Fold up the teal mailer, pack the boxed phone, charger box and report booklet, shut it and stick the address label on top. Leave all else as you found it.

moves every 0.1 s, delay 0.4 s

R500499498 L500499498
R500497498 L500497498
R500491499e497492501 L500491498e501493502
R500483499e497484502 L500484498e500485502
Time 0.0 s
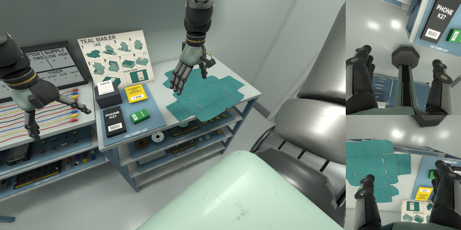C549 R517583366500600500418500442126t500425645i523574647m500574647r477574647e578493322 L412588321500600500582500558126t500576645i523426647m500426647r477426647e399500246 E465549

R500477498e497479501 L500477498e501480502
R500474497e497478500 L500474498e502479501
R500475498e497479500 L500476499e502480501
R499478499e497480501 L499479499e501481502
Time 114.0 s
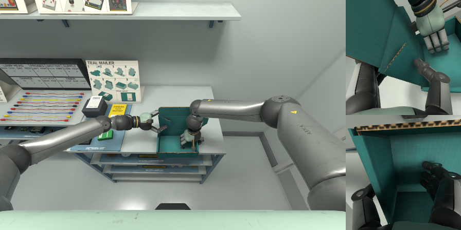C552 R528692346503600501400503497076t500453645i523547646m500546646r477546647e580581315 L490656362588538530502559419041t500531645i523473646m500473646r477473647e384597283 E500552

L479515497486500500500i500502500r500501500
L475514499488500500500t500503500i500496500m500496500r500495500e504494508
L471511502488500500500m500495500e504491511
Ri500503501 L465507501490500500500m500496500
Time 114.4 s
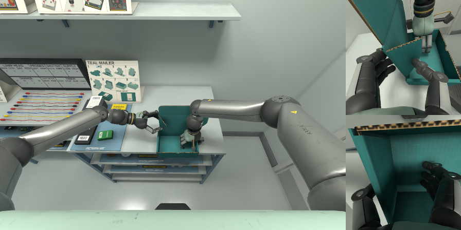C552 R528692346503600501400503497076t500453645i523547646m500546647r477546647e580581315 L483659360588545514503524403034t500527644i523475646m500475646r477476646e385594287 E500552

L463503496492500500500t500504500i500497500m500497500r500497500
L468501495m500498500
L480501495499501500500
Ri500503501 L490500498
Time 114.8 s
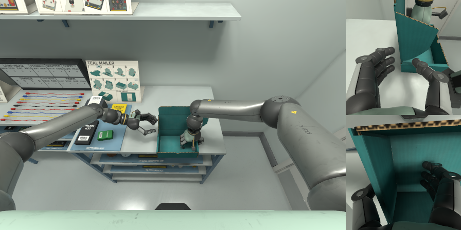C552 R528692346503600501400503497076t500453645i523547646m500546647r477546647e580581315 L472665359588547505503506400038t500529644i523473646m500472646r477472646e387592290 E500552

Rm500504501 L498499500
Ri500503501
Ri500502501
hold
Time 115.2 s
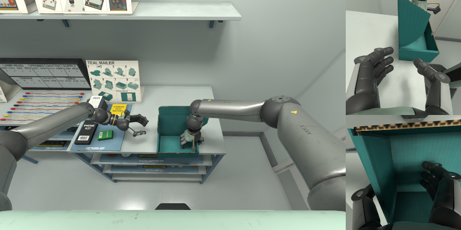C552 R528692346503600501400503497075t500453645i523547646m500546647r477546647e581581315 L460666358588547503503501400043t500532644i523471646m500470646r477471646e384589289 E500552

Re488512498
Re490518495
R503511497e491522493
Re491523492
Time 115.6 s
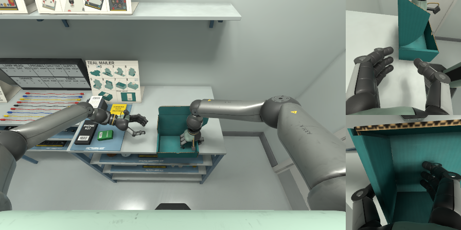C552 R528692346503600501400503497075t500453645i523547646m500546647r477546647e580581315 L459666358588547502502501400044t500532644i523471646m500470646r477470646e384589289 E500552

Re490520494 L499499499501502502500t500502500i500497500m500497500r500497500
R503510497i500502501 L489496497506510506500t500506500i500493500m500494500r500493500
R503509497r500499500 L480493495511519511500t500509500i500490500m500490500r500490500
R503508497i500501501r500499500 L476490495513523513500t500512500i500488500m500489500r500488500
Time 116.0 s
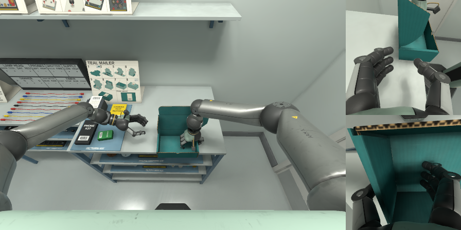C552 R528692346503600500400503497075t500453645i523547647m500546647r477545647e582586313 L459666358588547502502501400044t500532644i523470646m500470646r477470646e384589289 E500552

R503507497r500499500 L476490494513523514500t500513500i500488500m500488500r500488500
Rr500499500 L476490493513523514500t500513500i500488500m500488500r500488500
R499507498m500504500r500499500 L477490493513524515500t500513500i500488500m500488500r500488500
R487507504i500500501 L478490493513524515500t500513500i500488500m500488500r500488500
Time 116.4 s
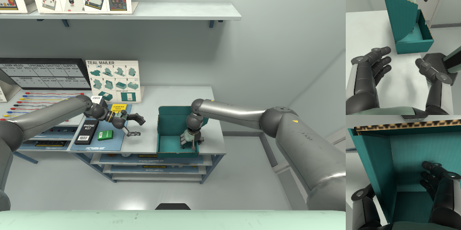C552 R528692345503600500400503497075t500453645i523547647m500546647r477546647e582589311 L453664356582557492483511402056t500537644i523464646m500464647r477464646e384583293 E500552

R475508511r500501500 L477490492513524514500t500513500i500488500m500488500r500488500e503469509
R468507516501501497500 L476491492513524514500t500512500i500489500m500489500r500489500e500471505
R466507516501502497500i500506501m500507500 L475492493513523514500e498473502
R466507515i500507501r500504500 L476493493512523514500
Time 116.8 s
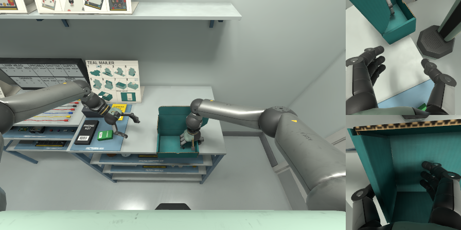C552 R527692345504600500400504497074t500453645i523545647m500545647r477544646e581589311 L442660353563575481448522418083t500551645i523450647m500450647r477450647e385569299 E500552

R466507515i500508501m500508501r500505501 L477491493513523514500
R467507514i500510501r500506501 L478492492513523514500
R469507513 L479492492512521513500
R477507509i500511500m500507500r500506500 L485494494508515509500
